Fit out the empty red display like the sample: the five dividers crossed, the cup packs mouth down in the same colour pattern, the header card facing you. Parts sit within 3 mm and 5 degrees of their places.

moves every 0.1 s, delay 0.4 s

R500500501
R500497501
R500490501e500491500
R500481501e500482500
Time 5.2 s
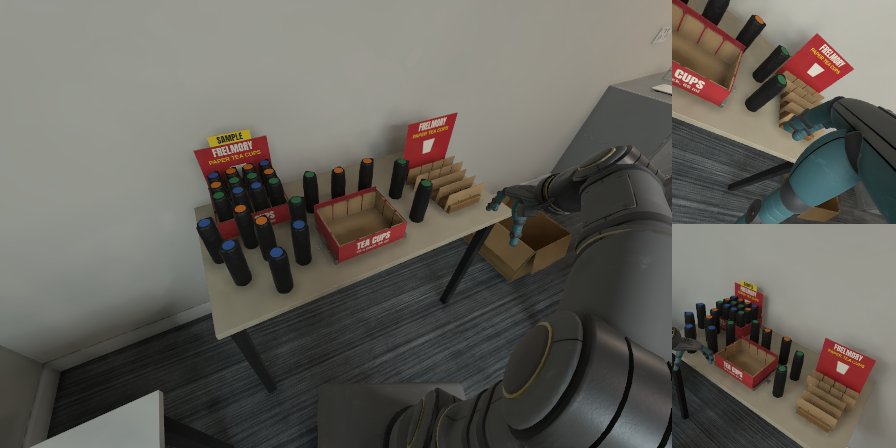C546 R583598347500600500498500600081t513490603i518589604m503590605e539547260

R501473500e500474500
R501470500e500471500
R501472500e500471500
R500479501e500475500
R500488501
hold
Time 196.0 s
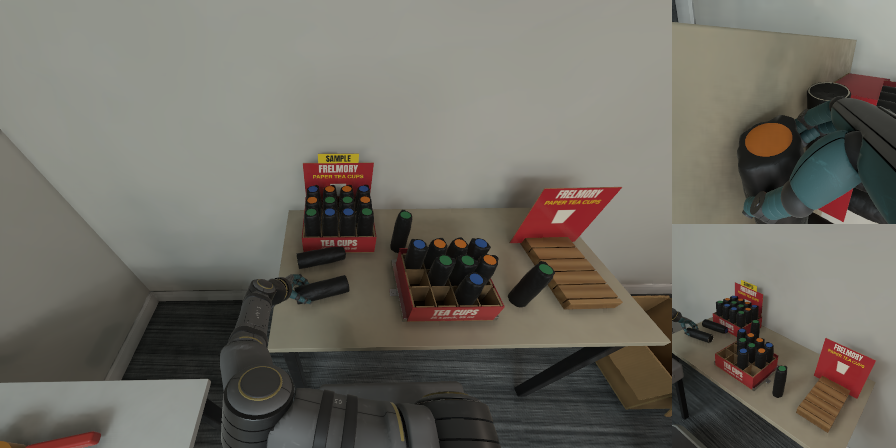C545 R477689360568573505475517595051t513504605i518568606m503568606e475608269

R505486502497500511500t500499500i500493500
R508479503496500517500t500499500i500493500
R511476503495501520500t500505500i500496499m500498499
R513474503494500522500t501514500i500493498m500495499
R515474504494501522500t501522499i500490497m500493499
R517475504494500522500i500488497m500494499
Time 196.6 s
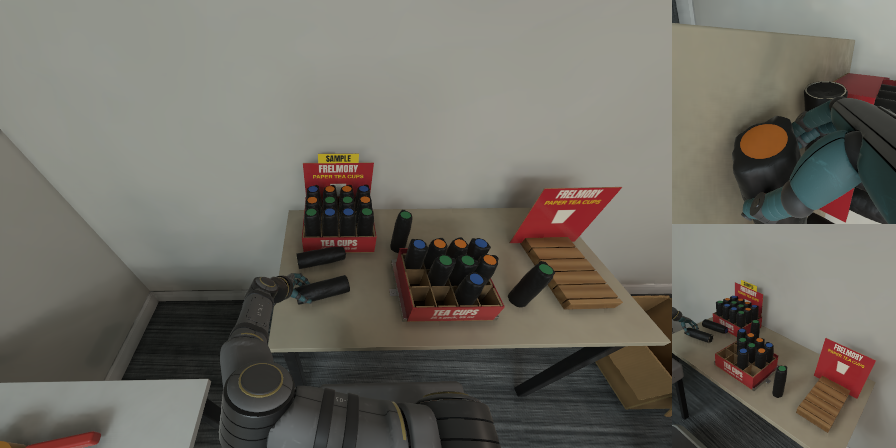C545 R478685360561579503473517595050t513502605i518561606m503568606e476601271

R518476505494500523500t501520498i499485496m500494499
R520477505494500523500
R521477506494500523500
R522478506494500523500
R523479507494500523500
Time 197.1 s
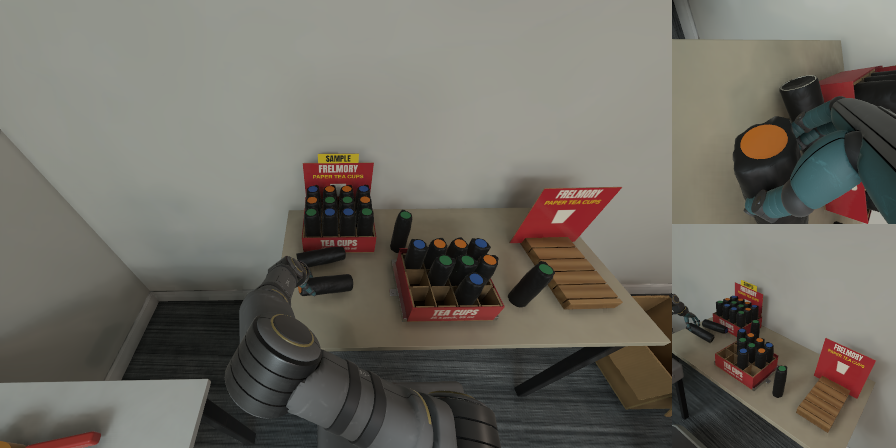C545 R482677361537593496469517594043t512507605i518561606m503564605e489577281

R524480507494500523500
R525481508495500523500
R526483508495500523500e577495520
R527485509495500523500e572502516
R527488509494500523500e567508513
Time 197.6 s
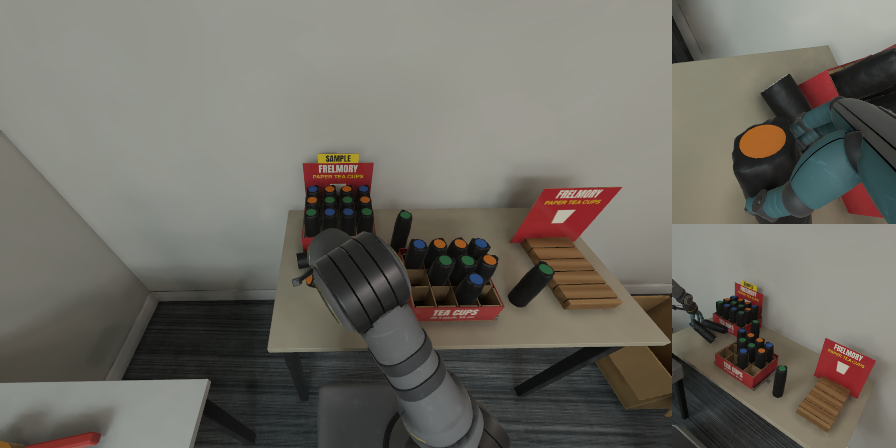C546 R490670364504599486464514592043t512507605i518560606m503563605e518562296

R528490509494500524500e562512511
R529491509494500524500e556516508
R530493509494500524500
R530496509494500523500
R530499508494501523500
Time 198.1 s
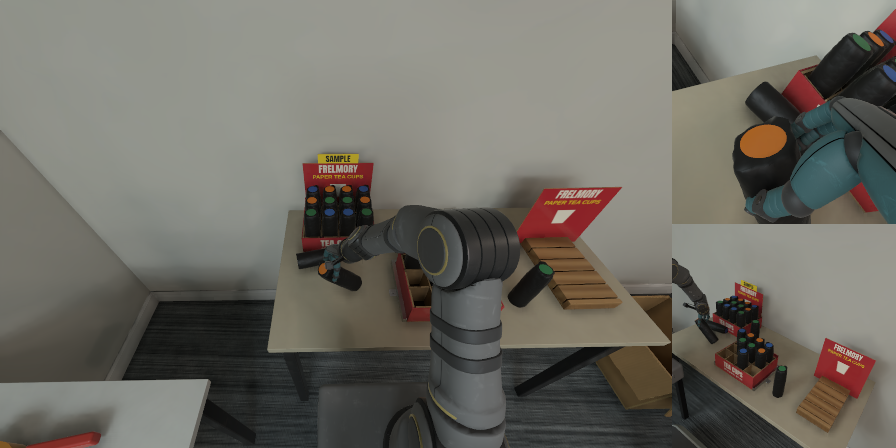C546 R499664366475594479460510591043t513507605i518560605m503563605e546563303

R529501508494501523500
R528503507495501522500
R525504506496500519500
R519505504496500515500
R512504502
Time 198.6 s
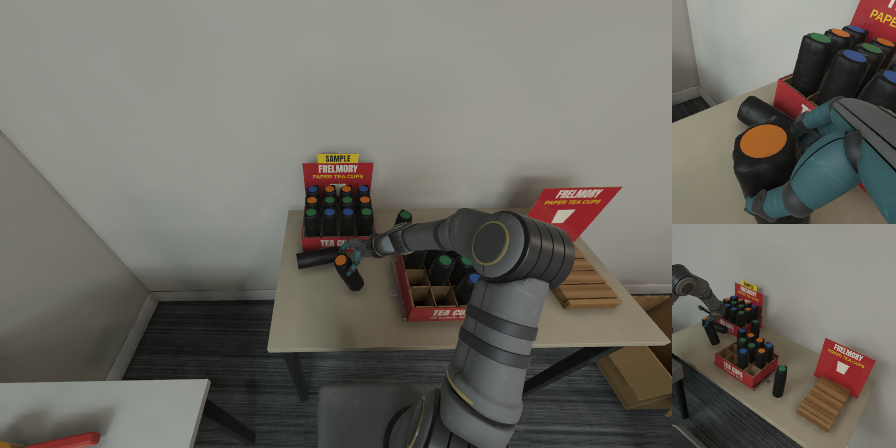C546 R509662369450582472458505591043t513507605i518560605m503563605e563570306

hold
R502502500
hold
hold
Rt501511499i500491498m500497499
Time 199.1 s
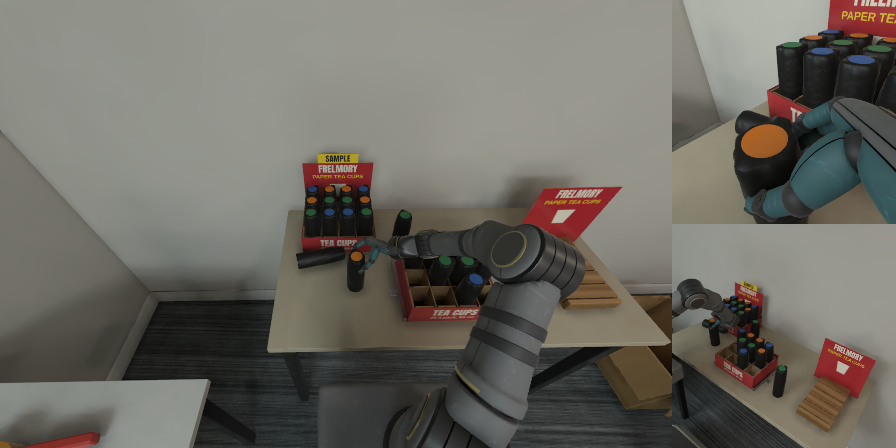C546 R516662371433567468457500591043t513507605i518560605m503563605e570578308

Rt500502500i500498500m500499500
Rt500499500i500501500m500501500
Rt500499500i500502500m500502500
Rt500499500i500502500m500503500
Rt500498500i500502500m500503500
Rt499493500i499510500m500510500
Rt499492500i499516499m500511500
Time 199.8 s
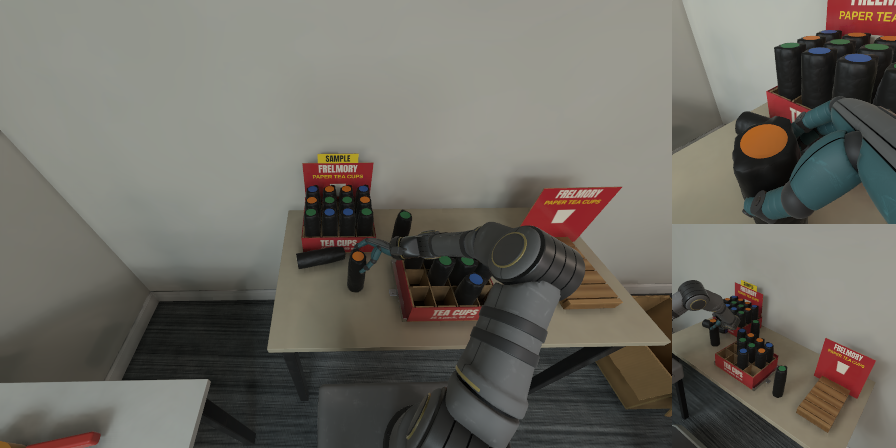C546 R516662371433567468458500591046t513505605i518562606m503564605e570579308

Rt500495499i500513499
Rt500500499
Rt500503500i500501500
Rt500504500
hold
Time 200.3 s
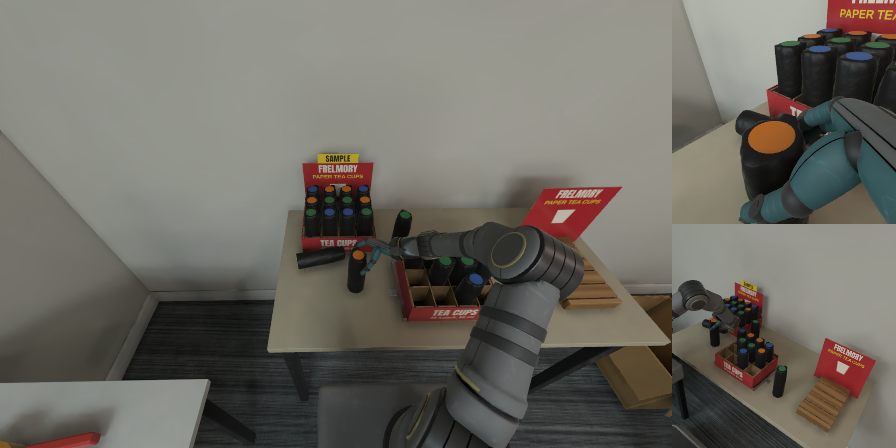C546 R516663371433567468457501590065t512497605i517574605m503575605e570579308

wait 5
R500500500
hold
R499500500
hold
hold
hold
hold
R500499500502499498500
R500498500504498495500
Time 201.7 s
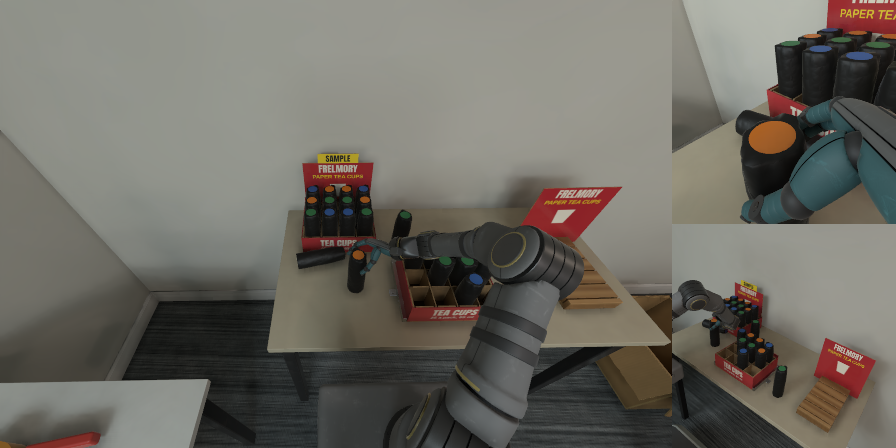C546 R516663371433567468457501590064t513501604i517577605m503577605e570579308

R500496499507495491500
R499495499509493487500
R498494499511492484500
R498494499512491482500
R498494499513490481500
R498494498514490481500
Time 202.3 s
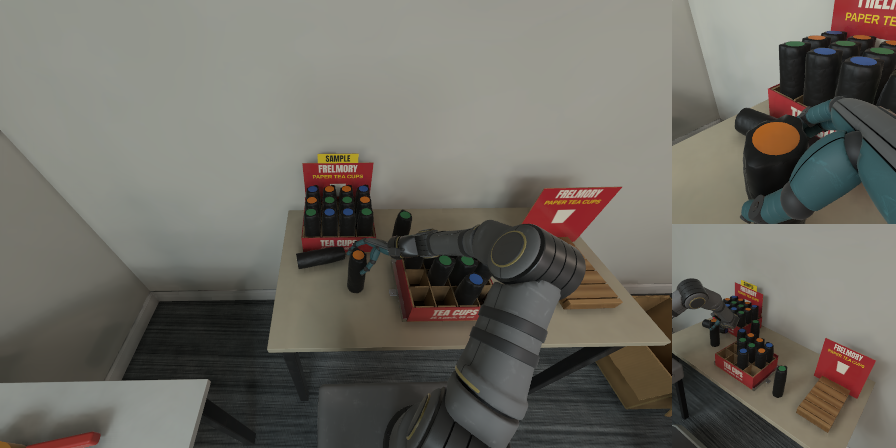C546 R516662371442575470453498588064t513501604i517577605m503577605e569576307

R498494498514490481500
R498494498513490481500
R498494498513490481500
R497494498513491481500
R498494498513491482500
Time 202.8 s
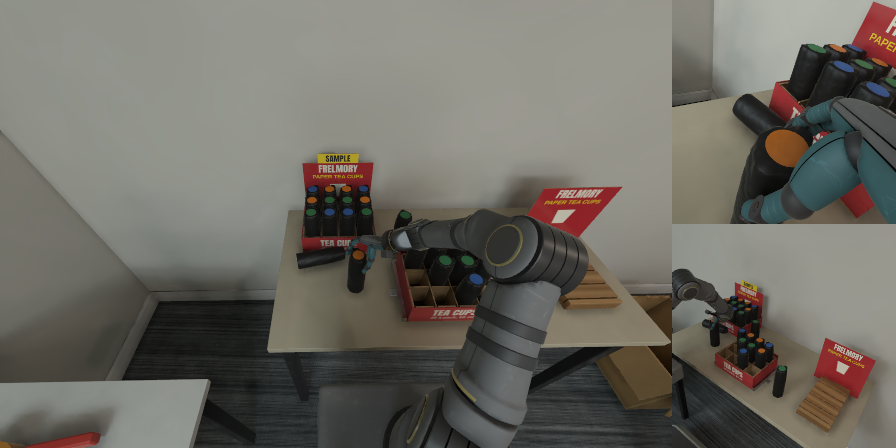C546 R516661371464591478442496581064t513501604i517577605m503577605e562568304

R498495498513491483500
R499496498510492486500
R499497499508494489500
hold
hold
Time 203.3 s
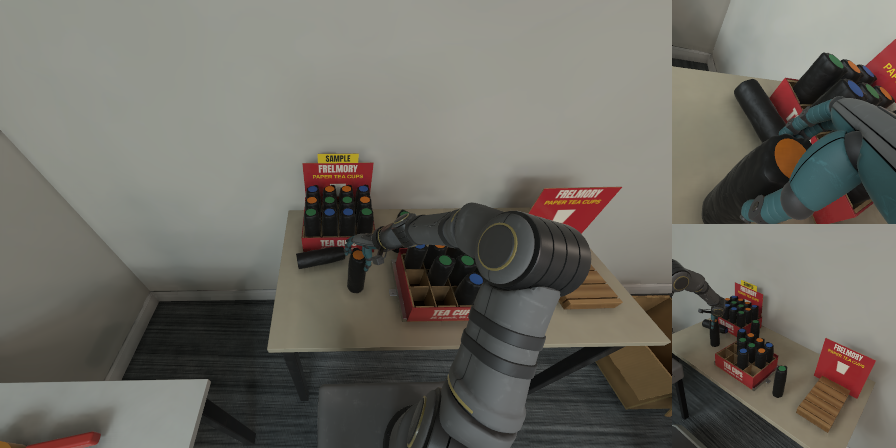C546 R516659370490599493431498573064t513501604i517577605m503577605e556562299

hold
Rt500504500i500497500m500497500
Rt500506500i500494500m500495500
Rm500495500
Rt500505500i500495500m500495500
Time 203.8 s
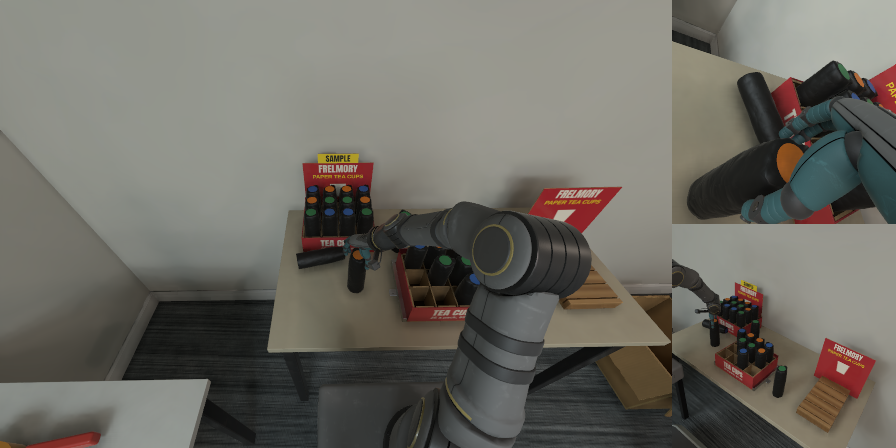C546 R516658370500600500428500569063t513501604i517577605m503577605e553560298

Rt500505500i500495500m500495500
Rt500505500i500495500m500495500
Rt500505500i500495500m500495500
Rt500504500i500495500m500495500
Rt500504500i500495500m500495500
Rt500499500i500495500m500498500
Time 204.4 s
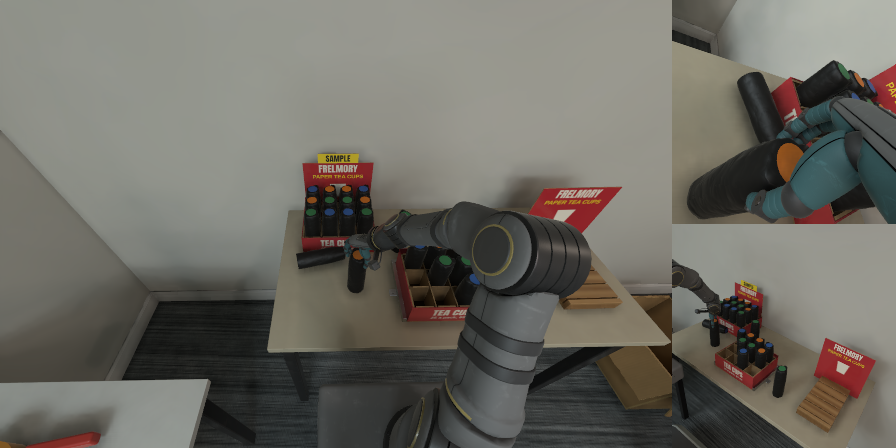C546 R516658370500600500428500569048t513509604i517569605m503570605e553560298

Rt500504500i500498500
Rt500512498i500495499m500498499
Rt501520497i500491498m500495499
Rt501520496i500490498
Rt501519496i500487497m500492498
Rt501519496
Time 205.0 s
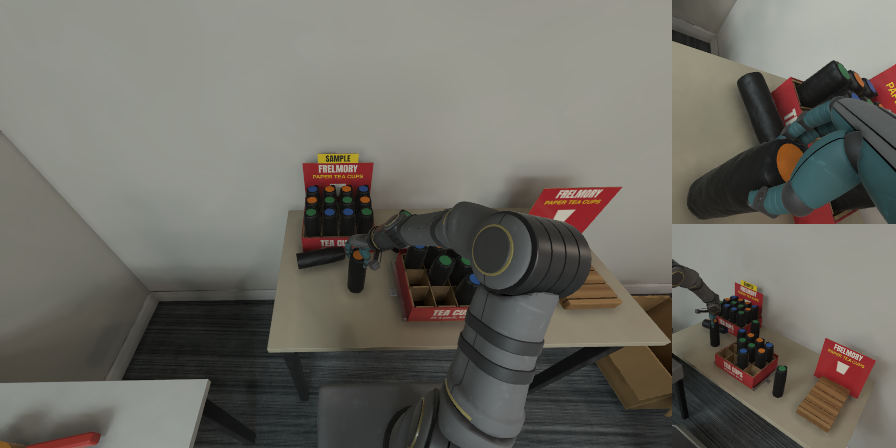C546 R516658370500600499428500569039t513513604i517564605m503565605e553560298

Rm501491498
hold
hold
R500491500
R500481500
R501463499
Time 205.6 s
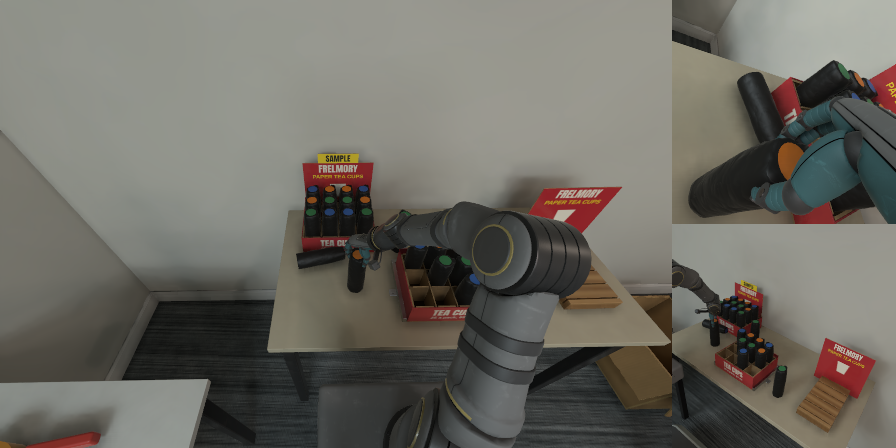C546 R516658370500600499428500569036t513515604i518563605m504564605e553560298

R503447498
R509436493
R517433488
R529438481
R540445477
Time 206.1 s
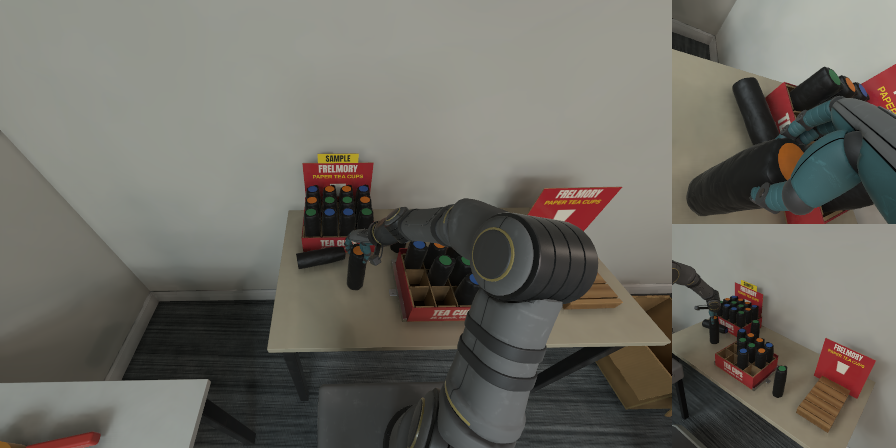C546 R516649370500600500428500569036t513515604i518563605m504564605e550556292

R548450477
R553452480
R556453486
R558452493t502519496i499488498m500493499
R559453501
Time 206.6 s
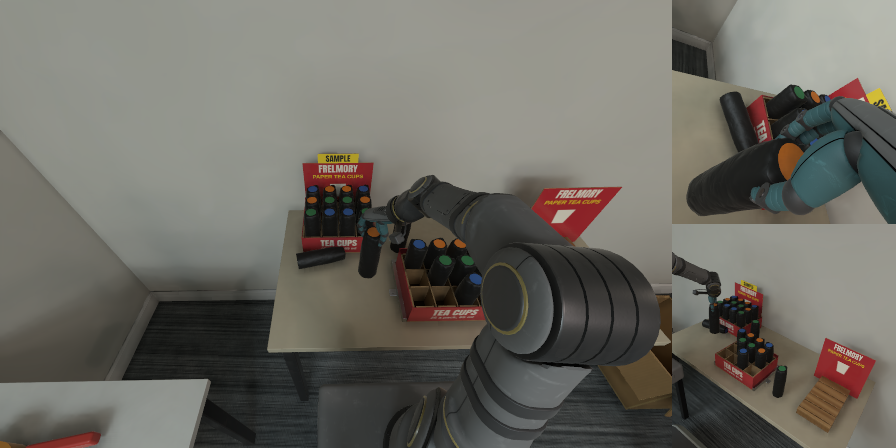C546 R527625363500600500428500569036t513515604i518563605m504564605e544549275

R558457507
R553478511
R545504513
R531533510
R518554507
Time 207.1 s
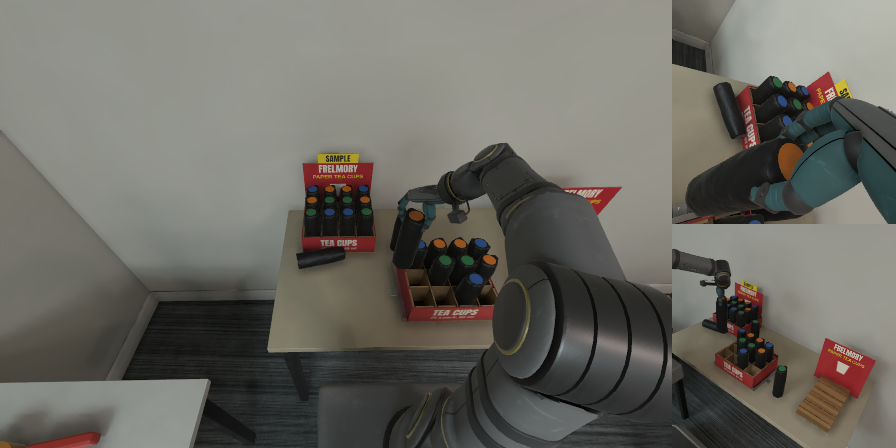C546 R549606361500600500428500569036t513515604i518563605m504564605e545549272

R508566503
R502568501
R500558500
R500543500
R500525500
